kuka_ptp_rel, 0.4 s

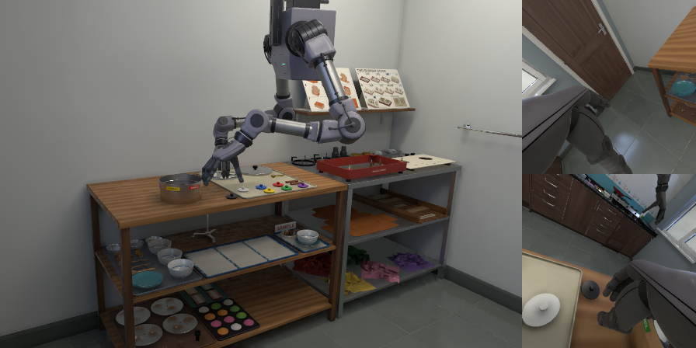R joints -19 19 105 56 -82 -85, 261 -255 97, -1 2 -100, 8 100 2, 26, tips 15 26 124, 22 67 125, 5 67 125, -11 40 66, -27 38 59. L joints -26 25 126 13 -62 16, 353 346 232, 0 0 -100, -100 0 0, 96, tips 15 12 123, 26 -105 124, 5 -106 125, -16 -106 122, -40 -102 103. Torso joints 695. Base. Camera 538 1697 593, -22 -95 -24, -98 22 3

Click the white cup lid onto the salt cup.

R: PTP_REL {A1 -6.82, A2 3.24, A3 1.42, A4 3.41, A5 6.34, A6 -1.98}
